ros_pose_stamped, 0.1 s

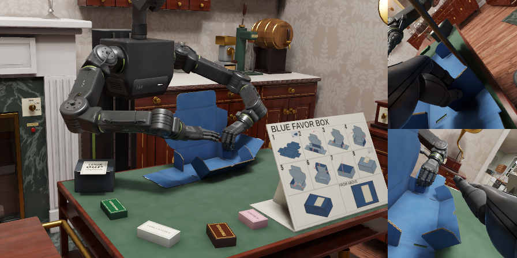R 502 -158 119, -15 45 -88, 39 84 37, 24, tips 47 87 63, 22 119 84, 4 129 86, -15 121 82, -34 103 71. L 449 101 50, -9 -21 -97, 19 96 -22, 0, tips 15 -35 104, 18 -45 106, 5 -43 105, -10 -41 102, -23 -40 92. Base. Camera 1396 -1247 556, -62 75 -26, 76 65 4
right_pose: {position: {x: 0.5018, y: -0.1576, z: 0.1185}, orientation: {x: -0.178, y: -0.953, z: -0.216, w: 0.119}}
right_gripper: {position: 0.0240}
right_thumb: {thumb_x: 0.0469, thumb_y: 0.0871, thumb_z: 0.0628}
right_index: {index_x: 0.0218, index_y: 0.1188, index_z: 0.0837}
right_middle: {middle_x: 0.0036, middle_y: 0.1286, middle_z: 0.0861}
right_ring: {ring_x: -0.0150, ring_y: 0.1212, ring_z: 0.0821}
right_little: {little_x: -0.0338, little_y: 0.1029, little_z: 0.0712}
left_pose: {position: {x: 0.4486, y: 0.1014, z: 0.0501}, orientation: {x: -0.098, y: -0.989, z: 0.107, w: 0.035}}
left_gripper: {position: 0.0000}
left_thumb: {thumb_x: 0.0145, thumb_y: -0.0347, thumb_z: 0.1038}
left_index: {index_x: 0.0175, index_y: -0.0445, index_z: 0.1059}
left_middle: {middle_x: 0.0050, middle_y: -0.0431, middle_z: 0.1050}
left_ring: {ring_x: -0.0101, ring_y: -0.0406, ring_z: 0.1025}
left_little: {little_x: -0.0229, little_y: -0.0399, little_z: 0.0917}
base: {forward: 0.0000, left: 0.0000, turn_left: 0.000}

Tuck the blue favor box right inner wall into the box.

right_pose: {position: {x: 0.4878, y: -0.1501, z: 0.1048}, orientation: {x: -0.194, y: -0.910, z: -0.253, w: 0.263}}
right_thumb: {thumb_x: 0.0480, thumb_y: 0.0871, thumb_z: 0.0628}
right_index: {index_x: 0.0221, index_y: 0.1213, index_z: 0.0802}
right_middle: {middle_x: 0.0036, middle_y: 0.1288, middle_z: 0.0860}
right_ring: {ring_x: -0.0151, ring_y: 0.1213, ring_z: 0.0820}
right_little: {little_x: -0.0328, little_y: 0.1029, little_z: 0.0712}
left_pose: {position: {x: 0.4486, y: 0.1016, z: 0.0473}, orientation: {x: -0.096, y: -0.989, z: 0.107, w: 0.033}}
left_gripper: {position: 0.0006}
left_thumb: {thumb_x: 0.0136, thumb_y: -0.0599, thumb_z: 0.0907}
left_index: {index_x: 0.0159, index_y: -0.0248, index_z: 0.0959}
left_middle: {middle_x: 0.0044, middle_y: -0.0347, middle_z: 0.1002}
left_ring: {ring_x: -0.0089, ring_y: -0.0336, ring_z: 0.0986}
left_little: {little_x: -0.0228, little_y: -0.0399, little_z: 0.0917}
